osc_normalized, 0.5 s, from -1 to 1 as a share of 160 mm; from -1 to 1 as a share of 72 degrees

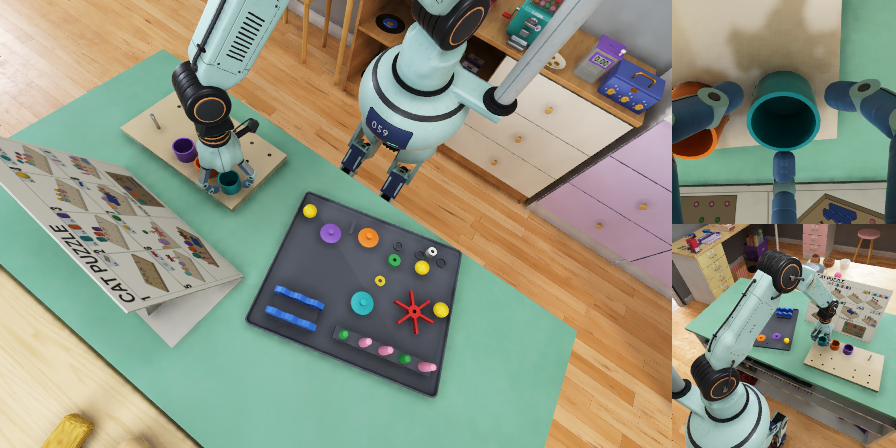R 472 -208 57, 0 -1 -100, 60 80 -1, 62, tips 0 -39 146, 34 20 146, -33 19 146. Base. Camera 697 154 688, -41 -13 -90, -57 81 14

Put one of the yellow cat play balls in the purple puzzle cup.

[-0.111, 0.324, 0.198, -0.001, -0.003, -0.026, 0.34, 0.000, 0.052, 0.000, -0.036, -0.020, 0.000, 0.038, -0.023, 0.000, 0.000, 0.000, 0.000]
